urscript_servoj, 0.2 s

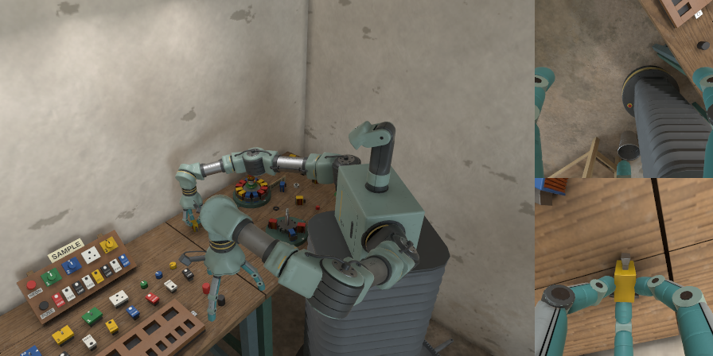R joints 82 37 -94 38 -116 95 160, 626 -442 45, 1 0 -100, 99 -13 1, 19, tips 0 -18 147, 15 11 147, -14 8 146. L joints 128 42 -105 88 -107 126 -59, 490 262 380, 0 0 -100, 50 -86 0, 142, tips 0 82 147, 71 -41 147, -71 -41 147. Torso joints 374. Base. Camera 467 959 1159, -10 -83 -55, -99 13 -2
servoj([1.4321, 0.6531, -1.6346, 0.6691, -2.0251, 1.6531, 2.7923]) # right
rq_move(221) # right
set_thumb([0.000, -0.018, 0.147]) # right
set_index([0.015, 0.011, 0.147]) # right
set_middle([-0.014, 0.008, 0.146]) # right
servoj([2.2294, 0.7273, -1.8350, 1.5415, -1.8709, 2.2051, -1.0256]) # left
rq_move(0) # left
set_thumb([0.000, 0.082, 0.147]) # left
set_index([0.071, -0.041, 0.147]) # left
set_middle([-0.071, -0.041, 0.147]) # left
set_torso([0.374])
set_base([0.000, 0.000, 0.0000])

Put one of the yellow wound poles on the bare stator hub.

servoj([1.4789, 0.7106, -1.6507, 0.7972, -2.0426, 1.6938, 2.8194]) # right
rq_move(249) # right
set_thumb([0.000, -0.008, 0.143]) # right
set_index([0.005, 0.001, 0.142]) # right
set_middle([-0.007, 0.004, 0.143]) # right
servoj([2.2300, 0.7282, -1.8347, 1.5430, -1.8709, 2.2052, -1.0249]) # left
set_base([0.000, 0.000, -0.0001])
